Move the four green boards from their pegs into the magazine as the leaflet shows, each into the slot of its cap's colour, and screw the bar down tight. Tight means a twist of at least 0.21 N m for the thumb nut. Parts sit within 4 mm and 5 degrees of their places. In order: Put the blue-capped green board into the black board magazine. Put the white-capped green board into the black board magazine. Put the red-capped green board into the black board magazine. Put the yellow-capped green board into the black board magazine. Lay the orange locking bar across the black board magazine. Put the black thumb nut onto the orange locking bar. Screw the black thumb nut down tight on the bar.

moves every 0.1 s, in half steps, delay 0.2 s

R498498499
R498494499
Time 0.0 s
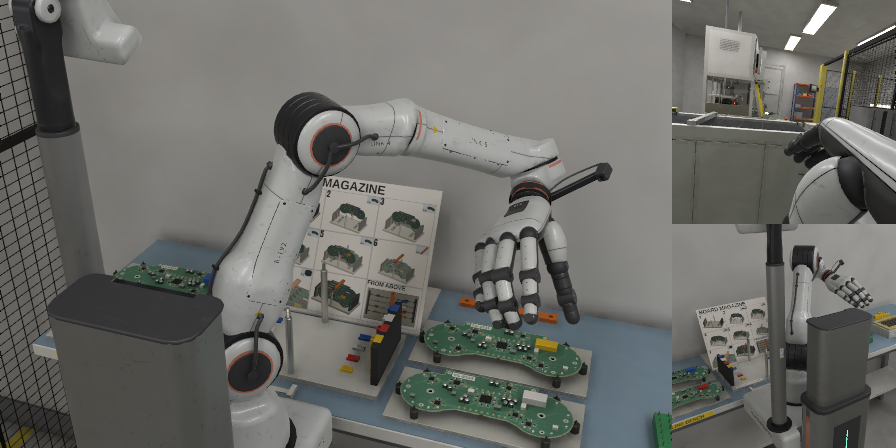C527 R576651484517574435438457435136t521485675i530648677m506649678r482650673l460647646e493591506

R498482499e500484500
R498466499e500466500
R498454499e500456500
R498446499e498456499
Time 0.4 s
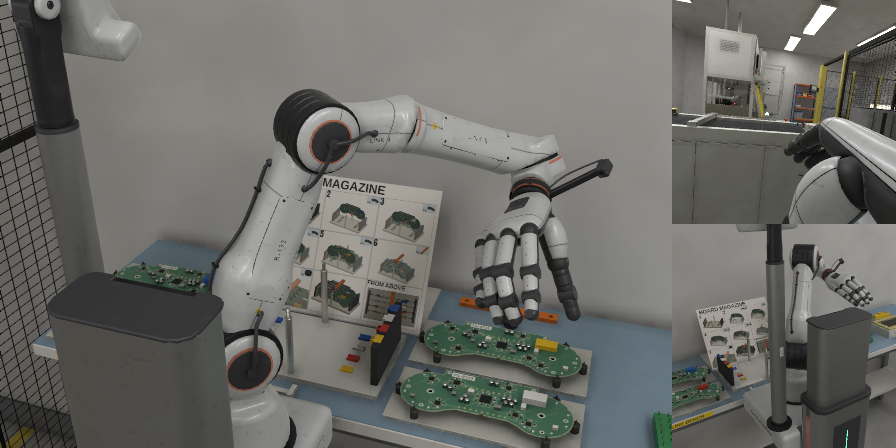C527 R576649484517574435438457435136t521485675i530648677m506649678r482650673l460647646e493589506

R497448501e498458499
R498456499e500458500
R500460500e502458501
R500458500e502458501
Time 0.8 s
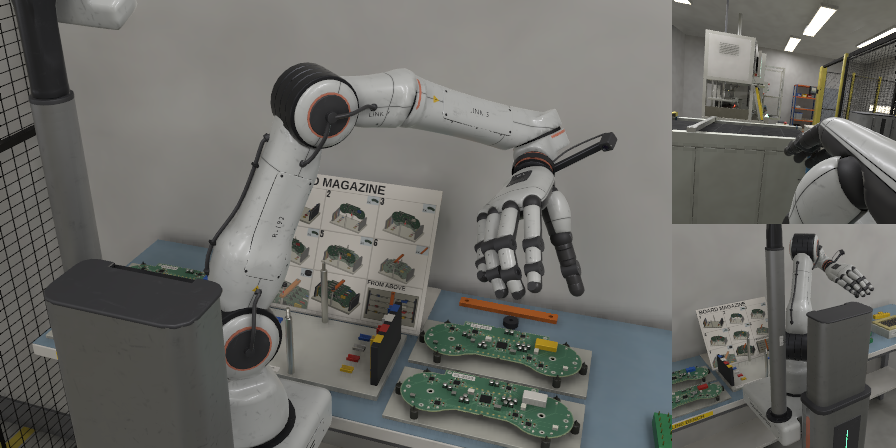C527 R576637484517574435438457435136t521485675i530648677m506649678r482650673l460647646e492580506

R498458499e500458500
R498462499e500458500
R498474499e504462502
hold
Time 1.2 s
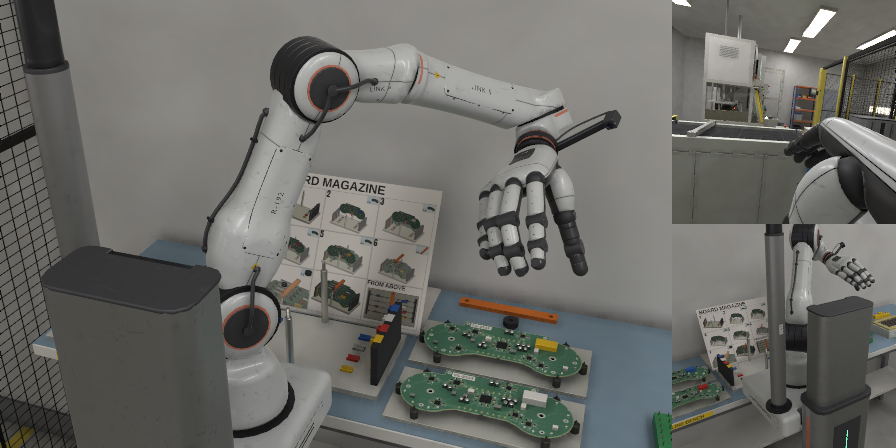C527 R576628484517574435438457435136t521485675i530648677m506649678r482650673l460647646e493571506

hold
hold
hold
hold
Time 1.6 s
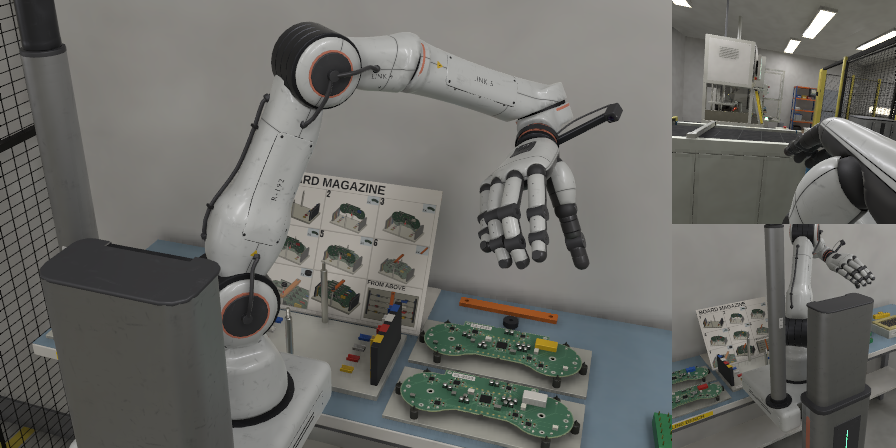C527 R576626484517574435438457435136t521485675i530648677m506649678r482650673l460647646e493566506

hold
Ri498500500m500488500r500497501
Ri496500500m500457491r500465500l501486506
Ri493500500m501426462r501423476l505444506
Ri494500499m503434441r503421439l510415475
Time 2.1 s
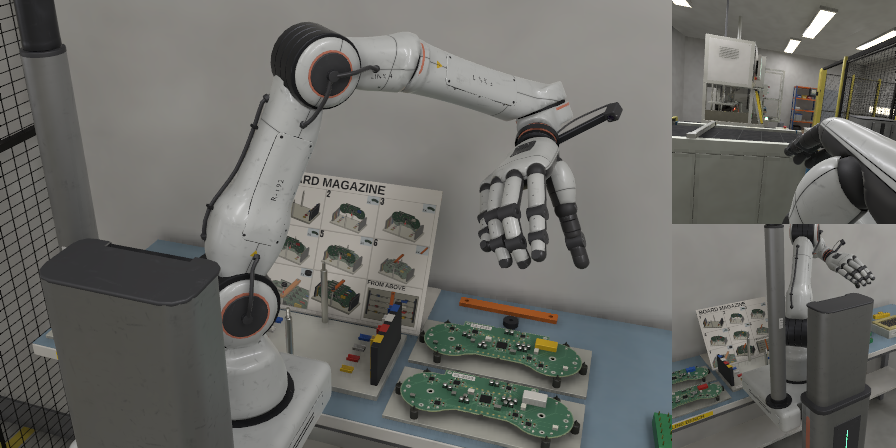C527 R576626484517574435438457435136t521485675i529648677m506639678r482646674l460646646e493566506

Rm507466444r504454427l508433440
Rm502493472r502488453l504472440
Rm500498488l501497470
Rl501500493
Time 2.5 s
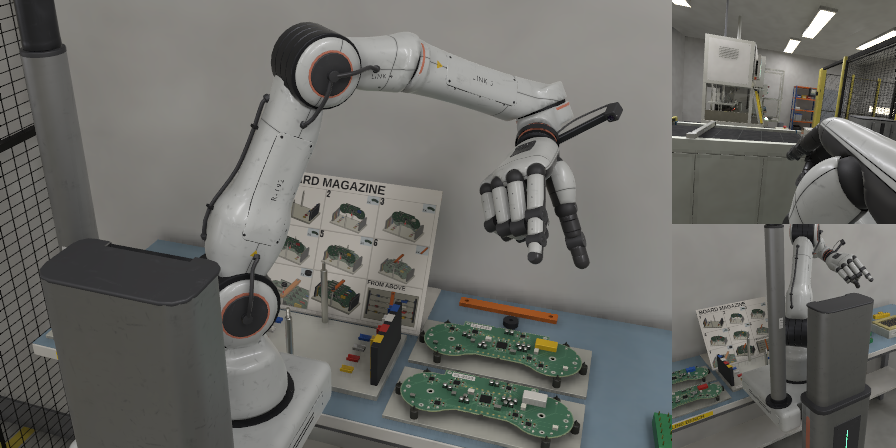C527 R576626484517574435437457435098t521484675i522643678m509563612r486557603l470554605e493566506

R494498504t500503501i500499500r500500498l501501495
R485504517501496503500t500508501i500494500
R471510533502490505500t500511501i500492499l500501497
R456518550502486510500t500512500i500493499
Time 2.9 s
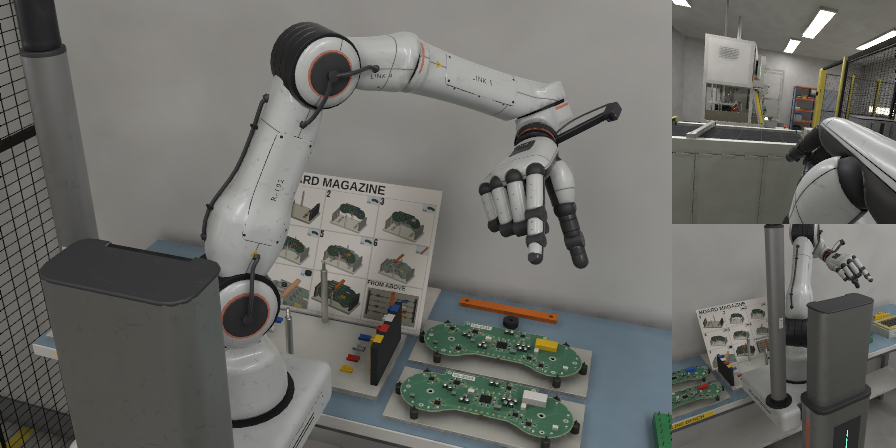C527 R575626484517574435438457435093t522486676i522639679m509562606r486557594l470555586e493566506

R444522562503484512500t499512500i499492499
R436526569505480513500t499512500i499488500
R430528573507480514500t500512500i500488500
R429528575507480514500t500511500i500488500
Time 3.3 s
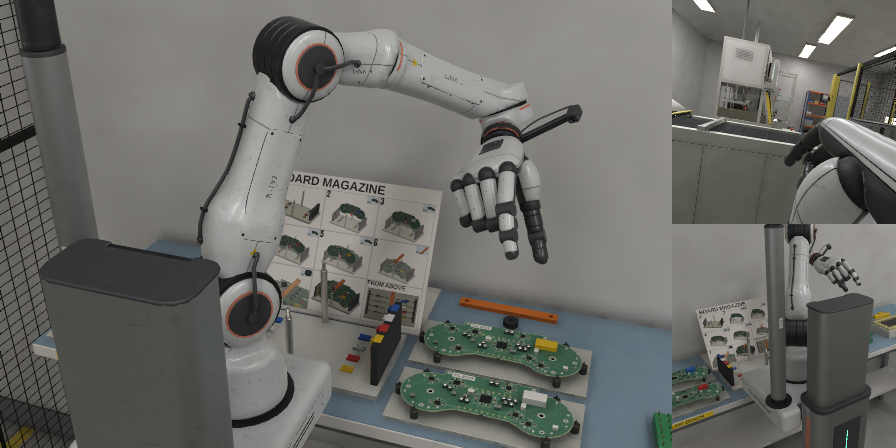C527 R568630494518576438447454428074t521501677i522630678m509562606r486557594l470555585e487564508

R430528573507480514500t500511500i500488500
R427530574506478516500t500510500i500488500
R428528572506478516500t500510500i500495500
R431526571506480516500t500510500i500495500
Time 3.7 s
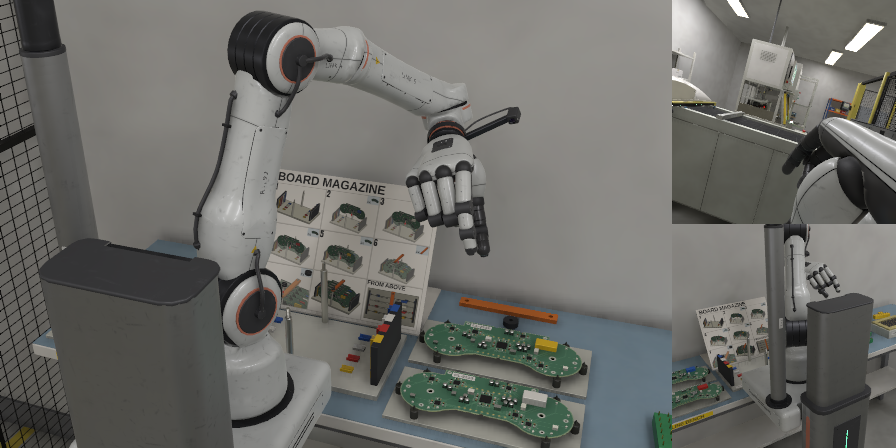C527 R551637513521580444467452419048t521518677i521611678m509562606r486557594l470555585e479562509

R429526570507480514500t500501500i500495500m500500499
R429528570507478514500t501509499i501484498m500500496r500501497l501501497
R427526570508478517500t500503500i500499500m499500500r500501500l501500500
R426526571508478517500t501509499i501495499m499500500r500500499l500500499
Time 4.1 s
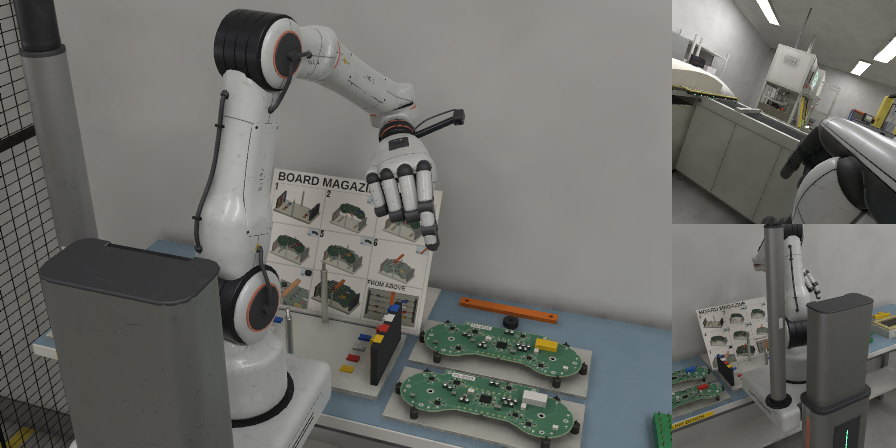C527 R535644529521584450486452413035t521526677i521603678m509562605r486557594l470555585e474562511

R425524571506478516500t500498501i500507501m500500502r500500502l500500501
R425526571506476516500t500497500i499505500
R425524569507478514500
R424524568507478514500
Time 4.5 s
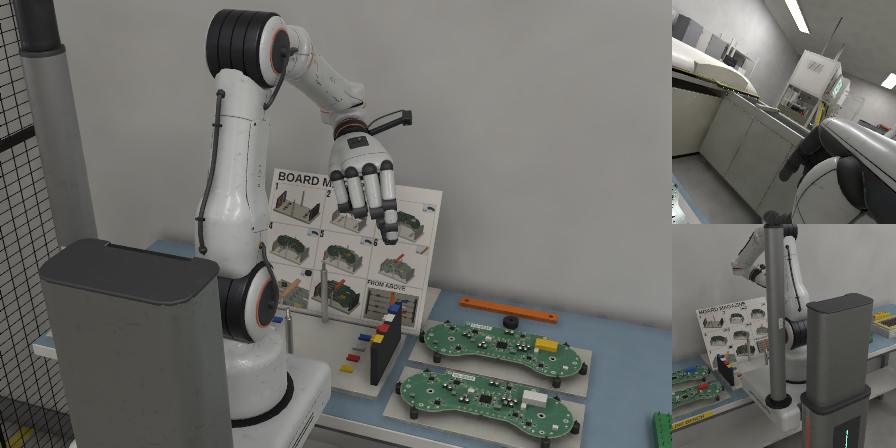C527 R519650545520587456506454412029t522531677i522601678m509562605r486557593l470556584e470562515

R424524568508476517500
R425524566508476517500
R425524566507476514500
R423524565507476514500
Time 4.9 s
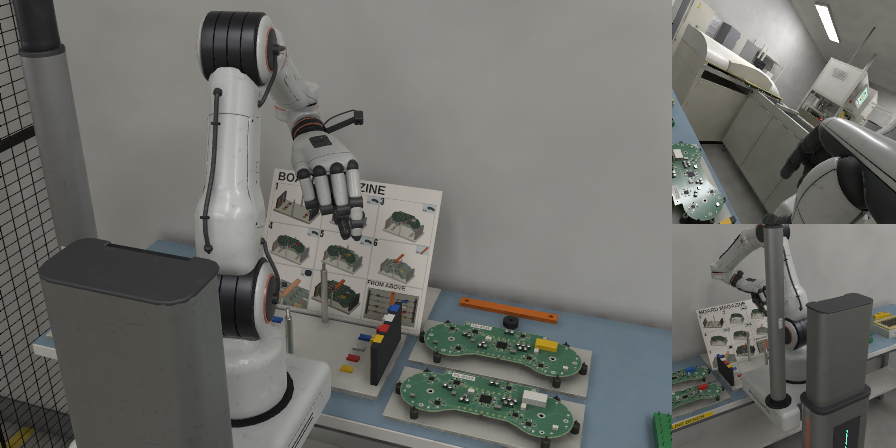C527 R503656560519591462526458413033t521529676i521604678m509562605r486557594l470556584e466564521

R423524565508476517500
R423524565508476517500
R424526563508476515500
R422528563508476515500
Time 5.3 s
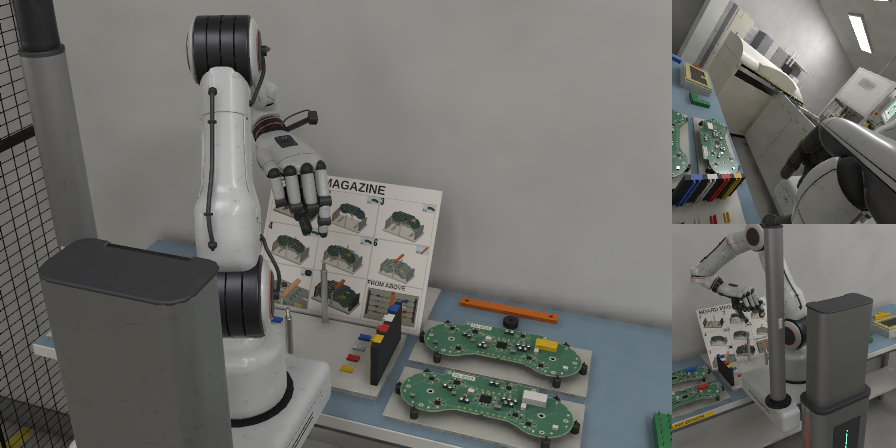C527 R485661575516593468546464419033t521529676i521604678m509562605r486557594l470556584e460566527

R422526563508476515500
R422526563508476515500
R422528563510474516500
R424530562510474516500
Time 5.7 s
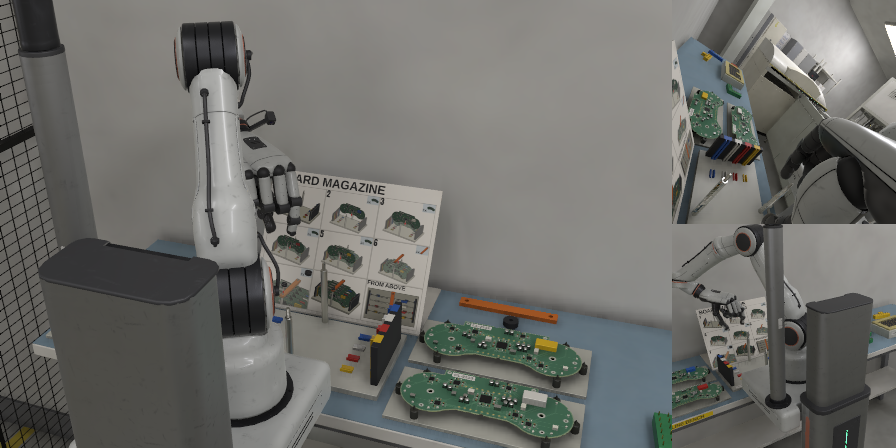C527 R468668589513596473563471428033t521529676i521604678m509562605r486557594l470556584e453570534

R425530560508474515500
R423532559508476515500
R423536559510476516500
R426538558511474514500
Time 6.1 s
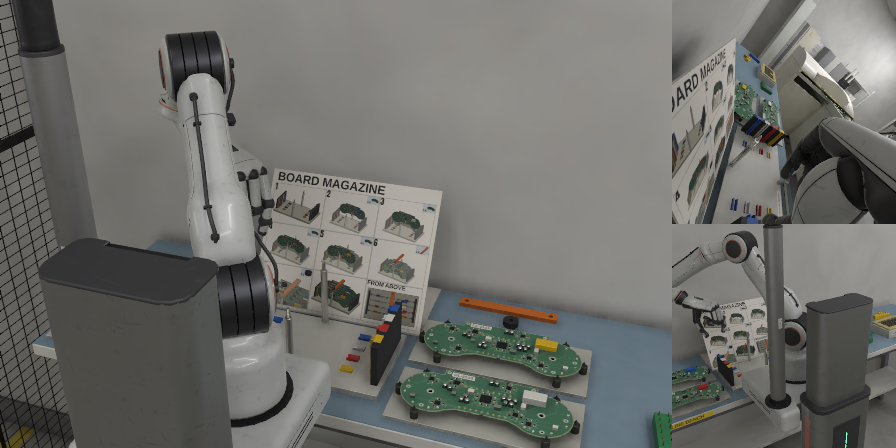C527 R451675602508597479578481440033t521529676i521604678m509562605r486557594l470556584e446575541

R427542556511474514500
R429548553511476514500
R433556552510476516500
R450562540507482512500
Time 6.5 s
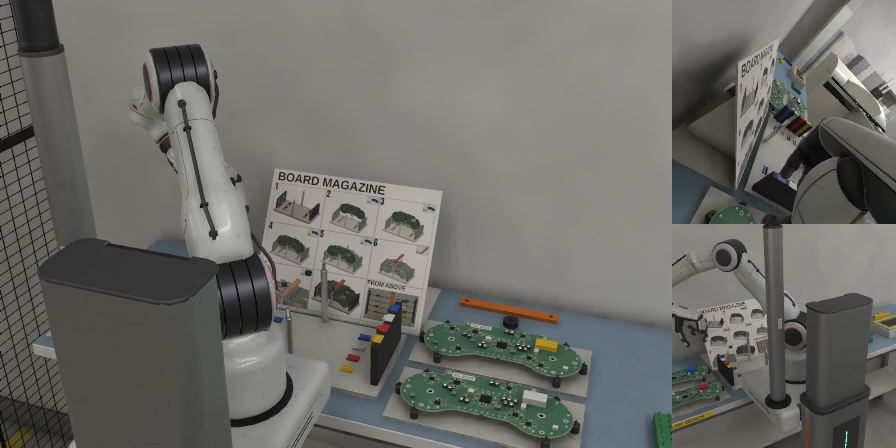C527 R436683613504599484588489453033t521529676i521604678m509562605r486557594l470556584e438582546

R470562526507488508500
R489552510
R500538500
R504520500
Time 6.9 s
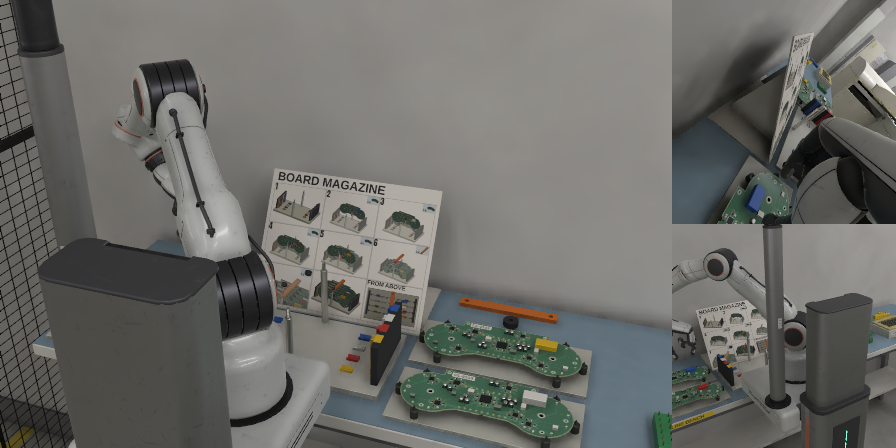C527 R424698623499599489594497466033t521529676i521604678m509562605r486557594l470556584e432589552

hold
hold
hold
hold
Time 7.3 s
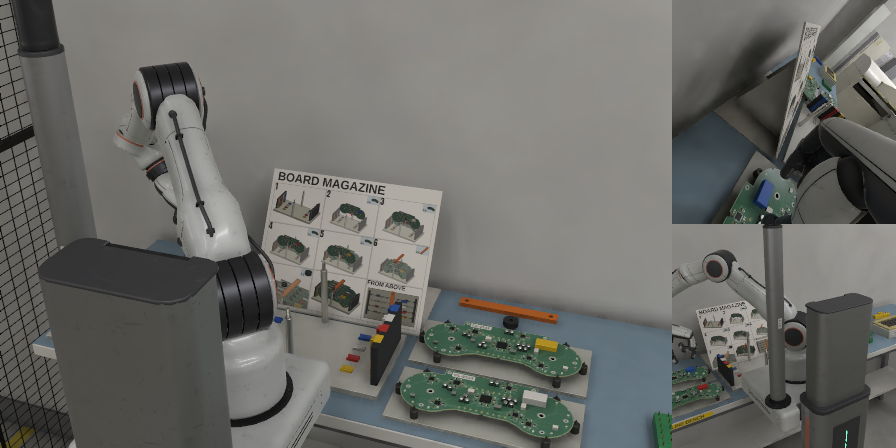C527 R424702623498599490594498466033t521529676i521604678m509562605r486557594l470556584e432591553

hold
R502496496
R504496495
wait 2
R502500496
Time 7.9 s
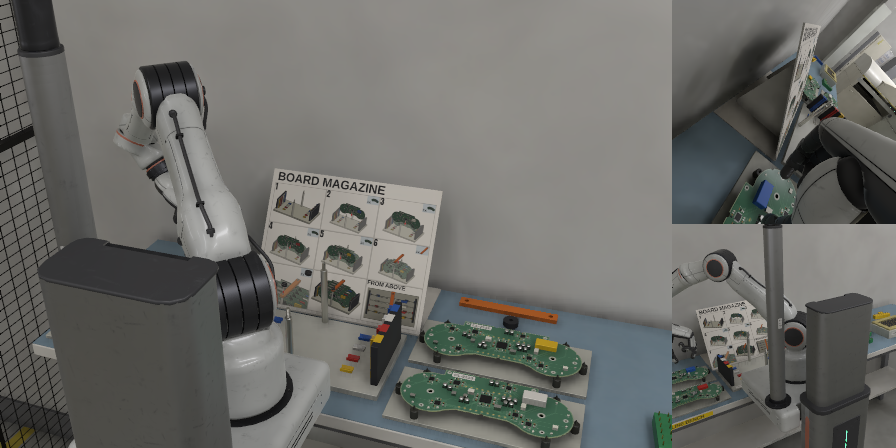C527 R424701623498599490594499466033t521529676i521604678m509562605r486557594l470556584e432590552

R508512493
R514526489
R519536489
R516540490499500502500
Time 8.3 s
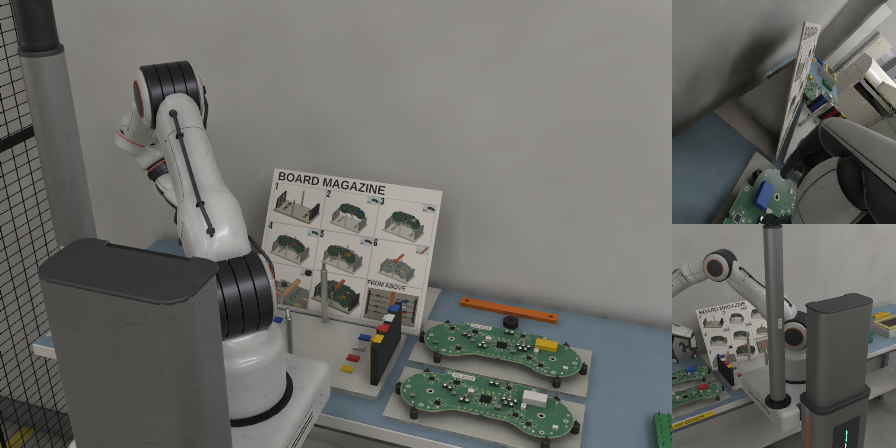C527 R425703622498599490594499466033t521529676i521604678m509562605r486557594l470556584e432590552

R511536492
R506526496500500500500
R503518499
R501518498
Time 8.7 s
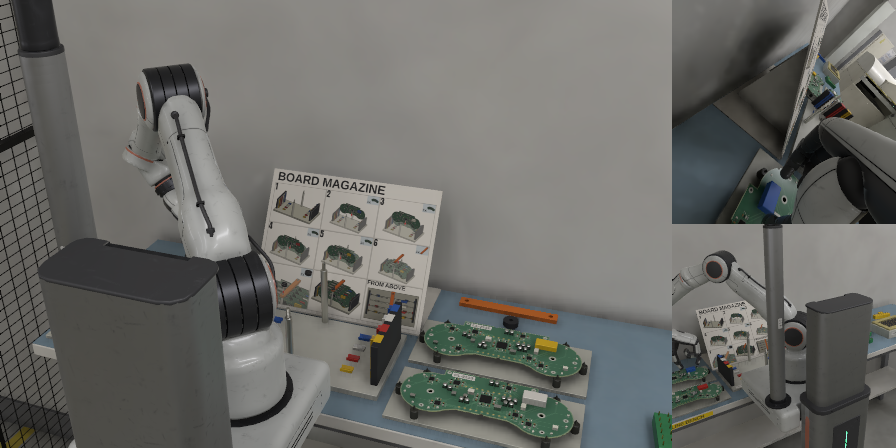C527 R428711621497599489594499466033t521529676i521604678m509562605r486557594l470556584e432592554

hold
hold
hold
Rt500503500i500499500
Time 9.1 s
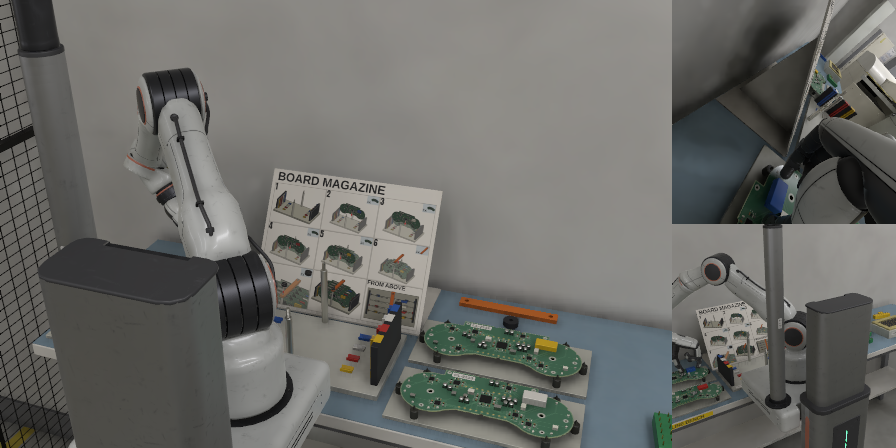C527 R428715621498599489594499466033t521529676i521604678m509562605r486557594l470556584e432594556

Rt500505500i500496500
hold
Rt500503500i500496500
Rt500503500i500497500
Ri500497500
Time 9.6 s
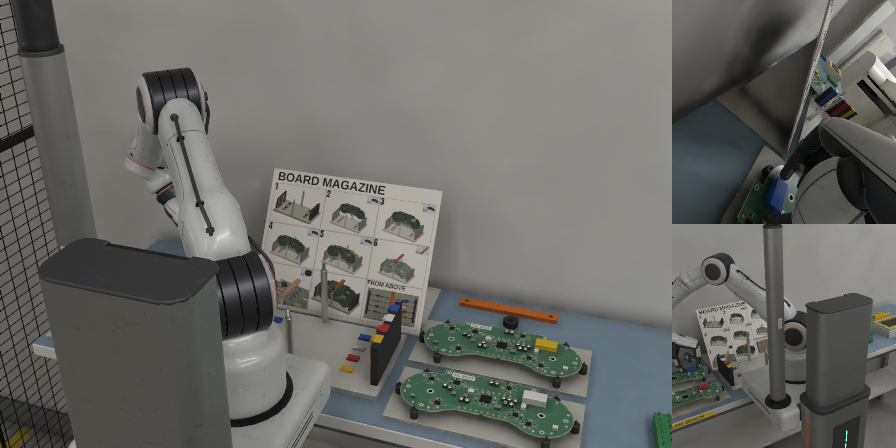C527 R428715621498599489594499466027t521533676i522601678m509561605r486557594l470556584e432594556

Rt500503500i500497500
Rt500503500i500496500
Rt500503500
Rt500499500i499500500
Rt501509498i501491498m500500498r500500498l501500498
Rt501520495i502480495m500500495r500500496l501500496
Rt502527492i504473492r500500496
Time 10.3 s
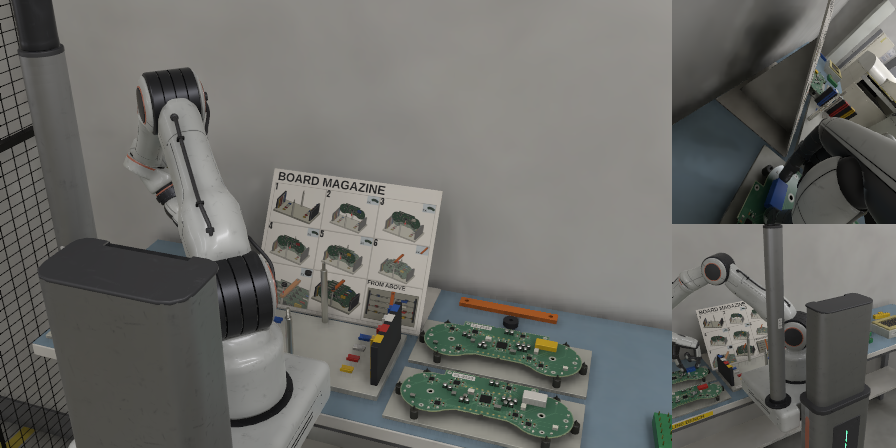C527 R428715621498599489594499466021t522537676i522597678m509561605r486557594l470556584e432594556

Rm500500495r500500496l501501496
Rt502527492i504474492m500500496r500500496l501501496
Rm500500496r500501496
Rm500500496r500501496l500501497
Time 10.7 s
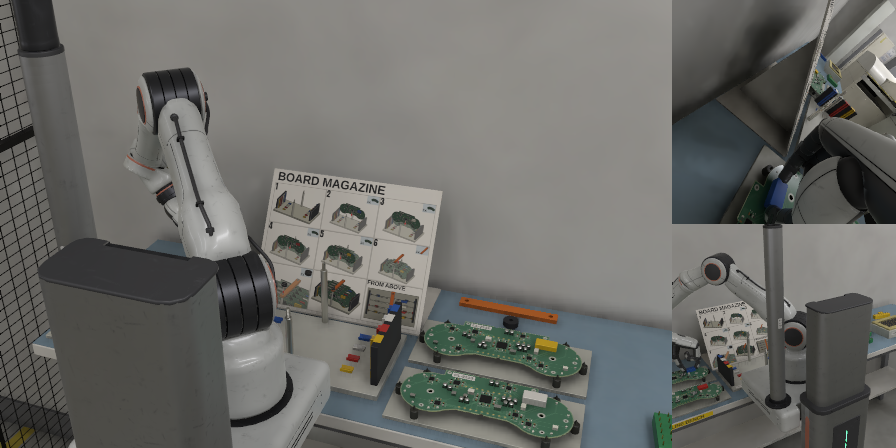C527 R428715621498599489594499466018t522539676i522595678m509562599r486557589l470556580e432594556

Rm500500496r500501496l500501497
R501486498m500500496r499501496l500501497
R501470498m500501496r499501497l500501497
R502458496
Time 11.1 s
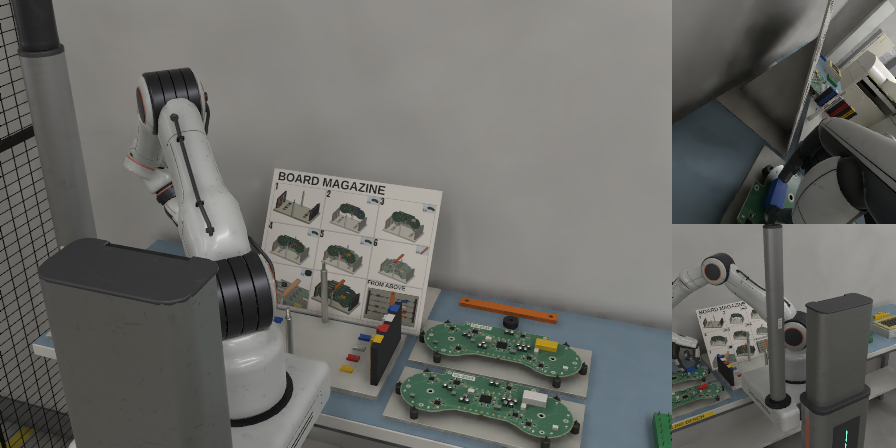C527 R428715621498599489594499466018t522539676i522595678m509562594r486558584l470558575e432594556

R502454496m500502498r500502498l500501499
R501460498
R501470498
R501484498
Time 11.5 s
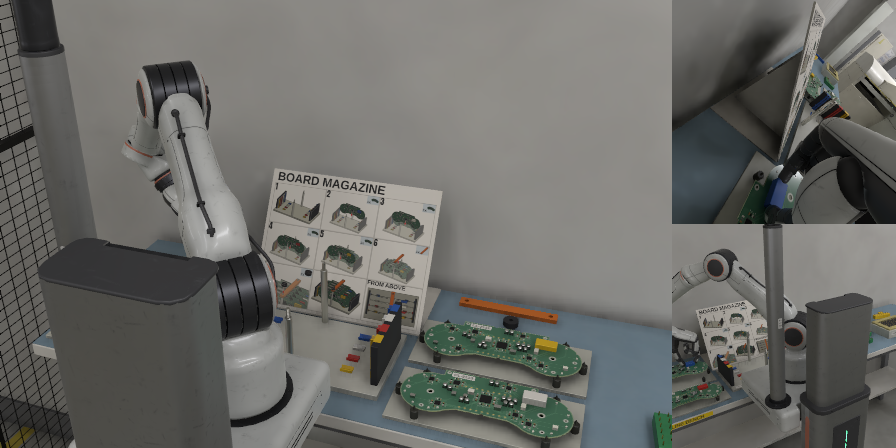C527 R428707621498599490594499466019t522539676i522595678m509563590r486559580l469559573e433590553

R501494498
hold
hold
hold
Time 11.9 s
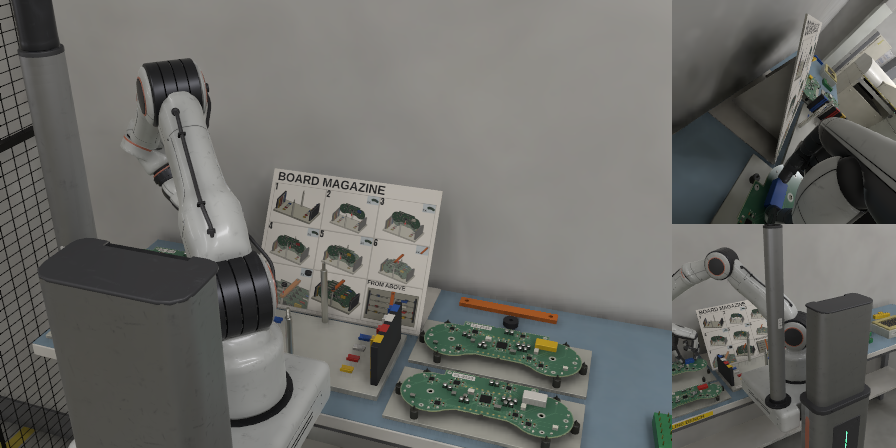C527 R428704621498599489594498466019t522539676i522595678m509564589r486560580l469559572e433589552

B494499500
B483497500
B470494500
B459491500
B450490500
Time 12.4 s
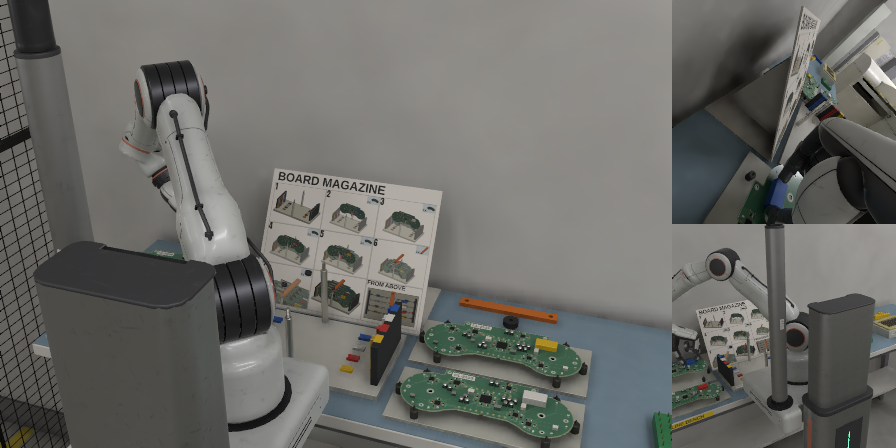C527 R427704618498599489594498466019t522539676i522595678m509564589r486560580l469559572e433589549

B443489500
B439488500
B438487500
B436487500
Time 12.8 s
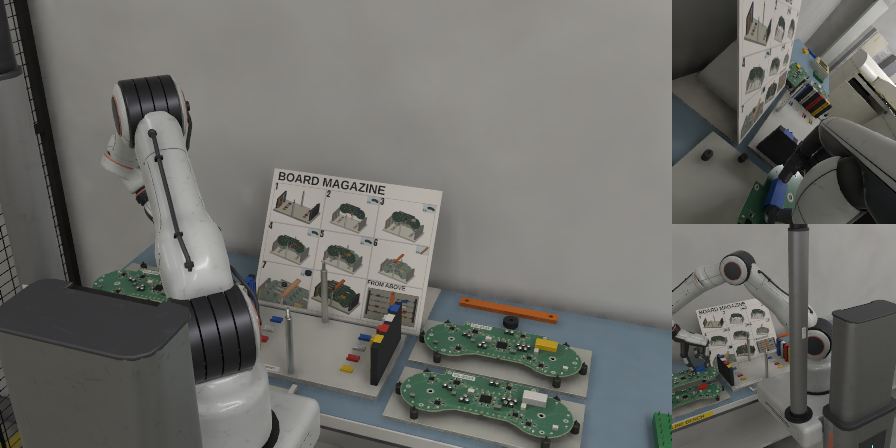C527 R424704593498599489594498466019t522539676i522595678m509564589r486560580l469559572e430589528

B440488501
B445489501
B453490500
R502498501499500502500 B461492500
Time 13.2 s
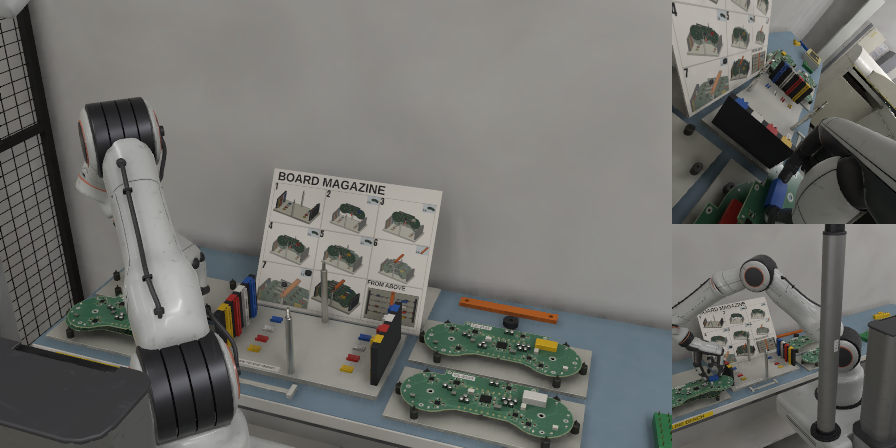C527 R420704570498599489594498466019t522539676i522595678m509564589r486560580l469559572e426589501

B473495500
B486498500
hold
R504500502
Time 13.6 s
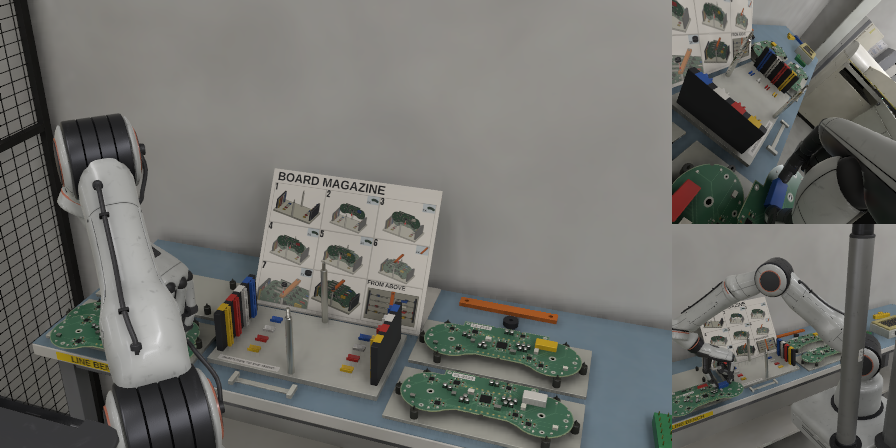C527 R417703551498599490594499466019t522539676i522595678m509564589r486560580l469559572e423589484

hold
hold
hold
hold
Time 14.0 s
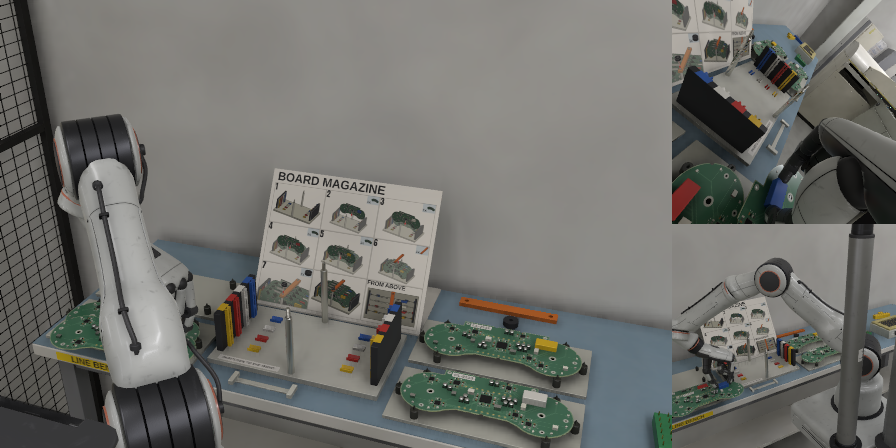C527 R417704552497599489594499466019t522539676i522595678m509564589r486560580l469559572e423589483

R513486502504498506500
R523474507510496511500
R536460508518494517500
R542452509523492522500
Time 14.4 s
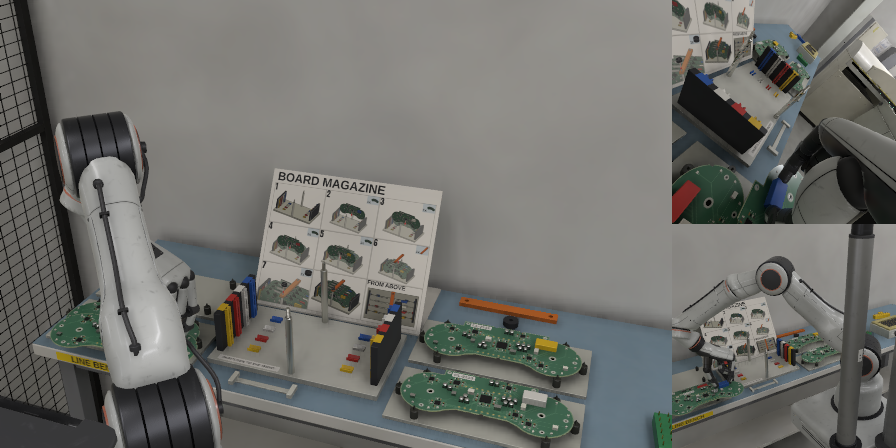C527 R419702552495599491594502467019t522539676i522595678m509564589r486560580l469559572e424588482

R549446510525492523500t503527492r499501499
R553446510526494524500
R557448509529494523500
R560450509530494521500
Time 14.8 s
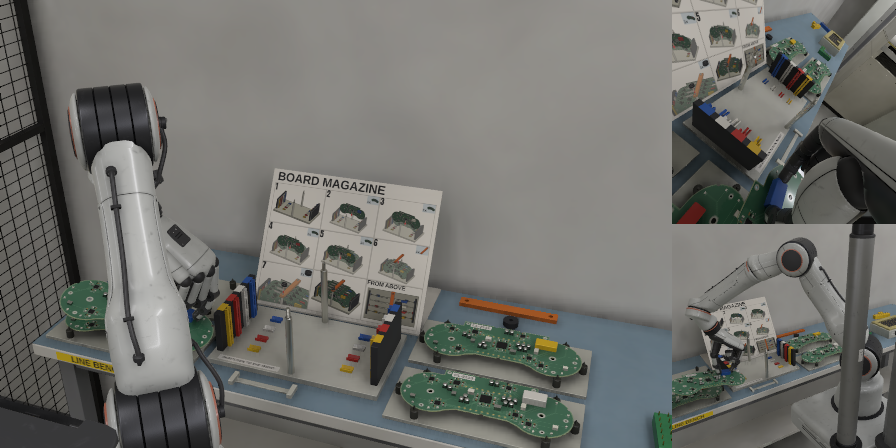C527 R427693556479598507594522474019t522539676i522595678m509564589r485561580l469560572e434575471

R560454509530494521500
R563456508531494519500
R564460506532496517500
R564464506534496516500
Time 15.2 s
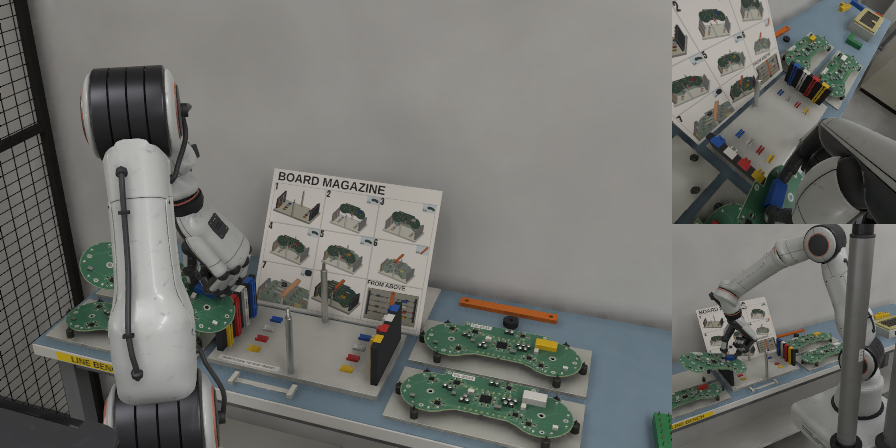C527 R439683560463589527590542486019t522539676i522595678m509564589r485561579l469560572e445565454

R565468507535498514500
R565470507537500511500
R561474507536502508500
R557478505535502505500
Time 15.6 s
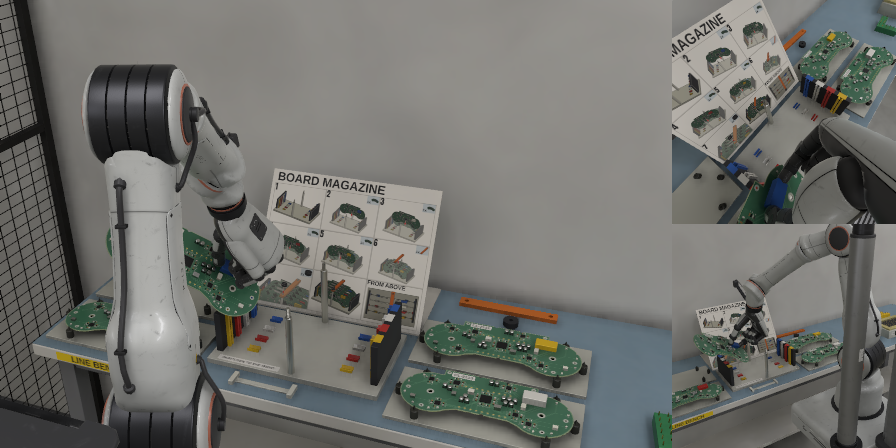C527 R452675563452574547585553501019t521539676i522595678m509564589r485561579l469560572e451560440

R556484504534504503500
R551488504532508502500
R552490502532512498500
R556492504532514493500
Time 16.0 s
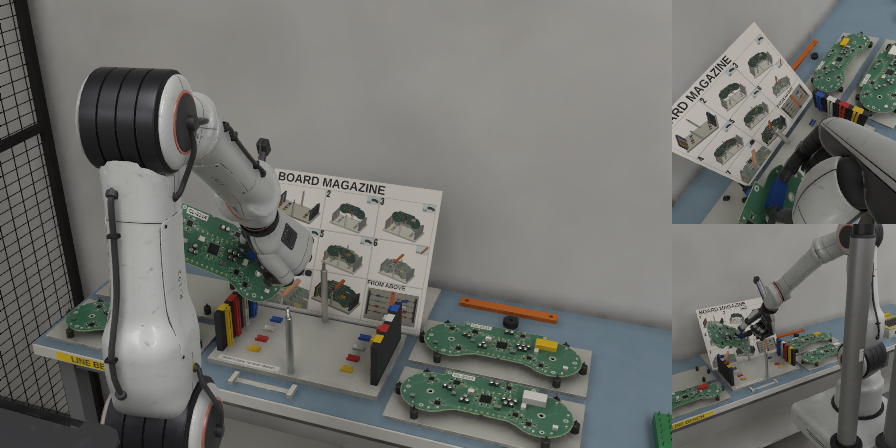C527 R464670566451558565583555514019t521539676i522595678m509564589r485561579l469560572e452559432

R551496504530516492500t505527492i503474492
R550502502527518490500
R548504501523520489500
R546506502522522486500
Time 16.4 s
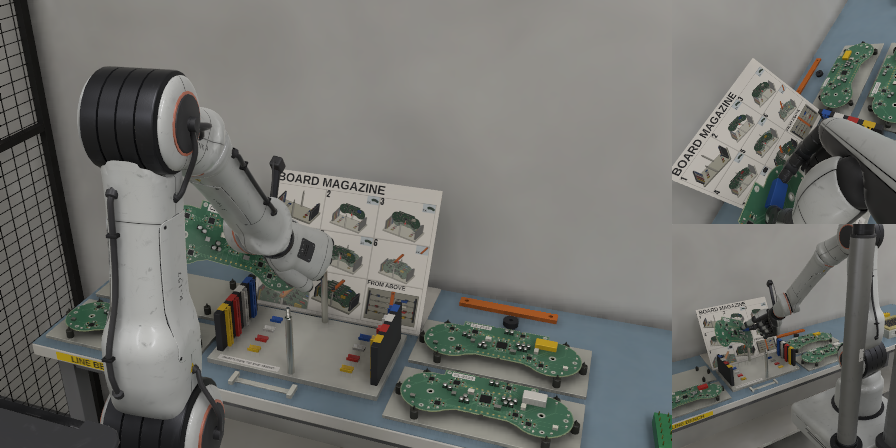C527 R475667568460543581587547518019t521539676i522595678m509564589r485561579l469560572e453559432

R546506502523526484500
R544508501521528483500
R539506501518528480500
R537508502517528479500
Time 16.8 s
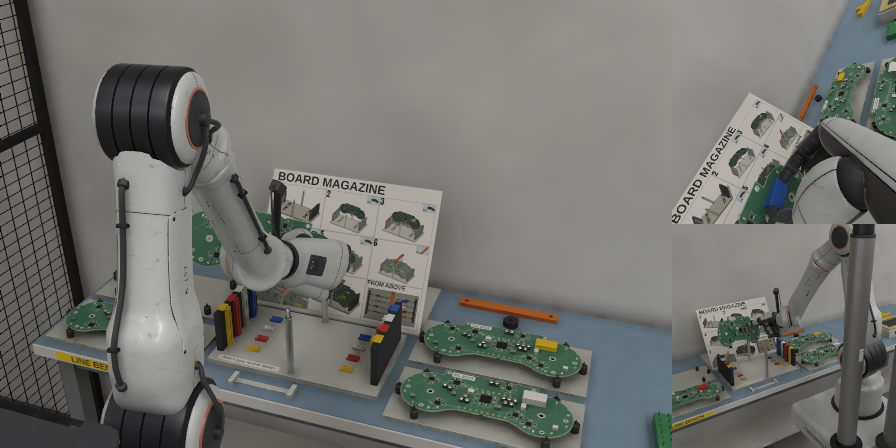C527 R486668569479532592594534510019t521539676i522595678m509564589r485561579l469560572e454560439

R533510500516530481500
R531512499514530480500
R529514500514530480500
R526518501514530480500
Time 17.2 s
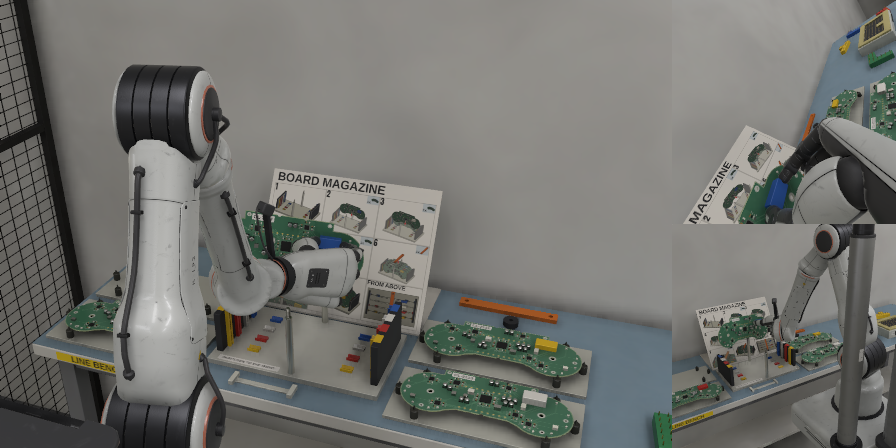C527 R496669568503523597598518493019t521539676i522595678m509564589r485561579l469560572e455564452

R524522500512530479500
R522532500511528481500
R516538499510522485500t506527492
R507542499
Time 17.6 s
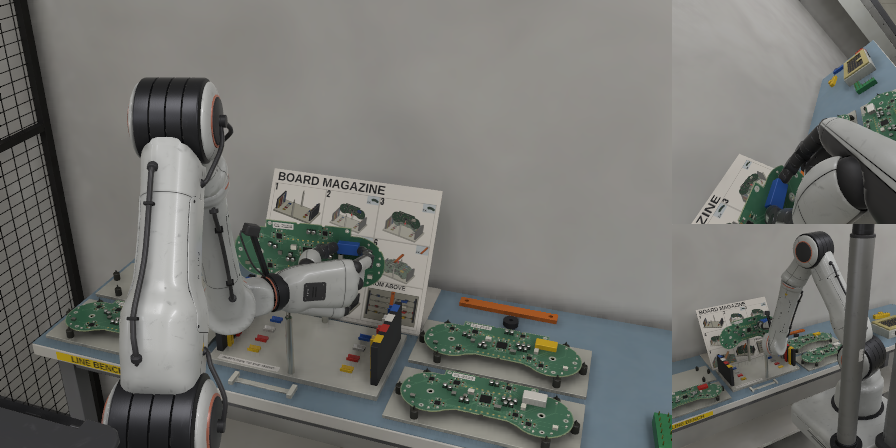C527 R504672568526513596596504473019t521539676i522595678m509564589r485561579l469560572e453572469

R500536500
R498522499
hold
hold
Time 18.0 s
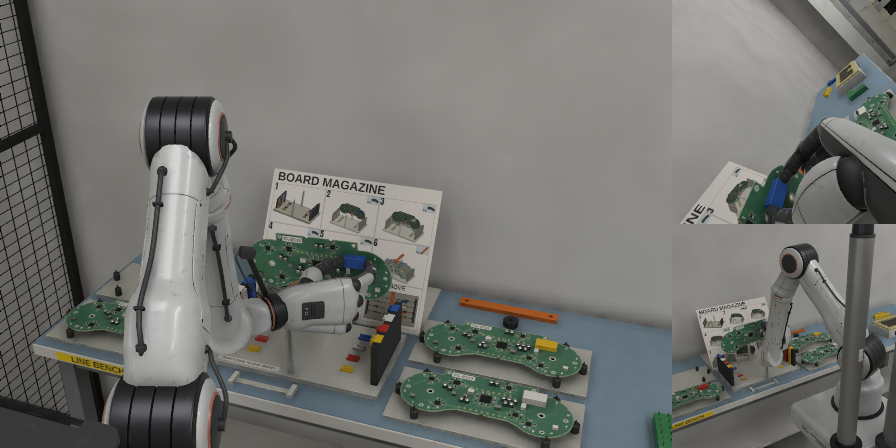C527 R506680568534509594594499466019t522539676i522595678m509564589r485561579l469560572e452582482

hold
R501510498501502503500
R502524496503504504500
R500530496
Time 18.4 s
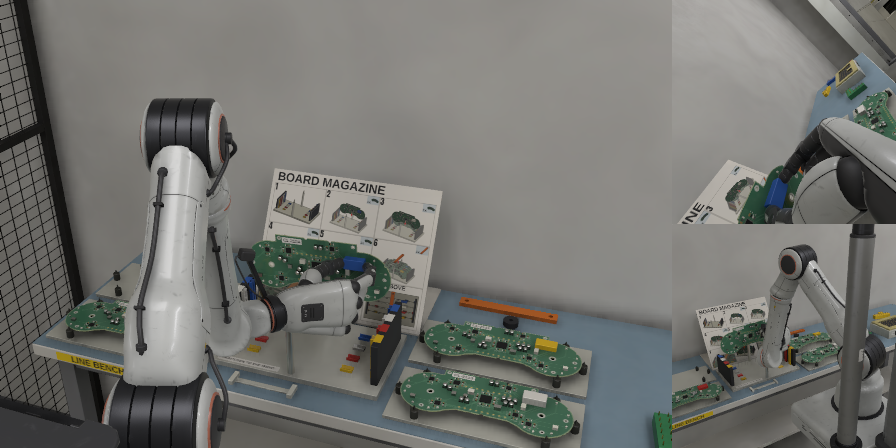C527 R506680568534509594594500466019t522539676i522595678m509564589r485561579l469560572e452583483

R500530496
R501530498
R501536498
R502544496
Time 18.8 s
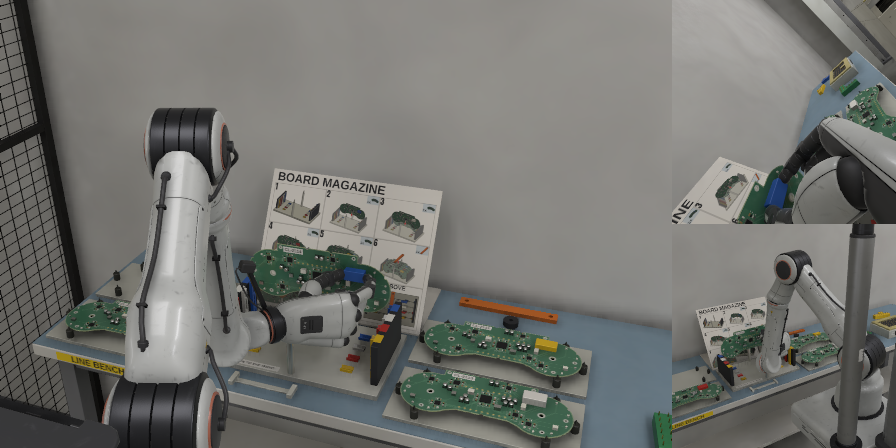C527 R506686568535508593593501464019t522539676i522595678m509564589r485561579l469560572e451588488

R500546496
R499542497
R499536497
R500526496
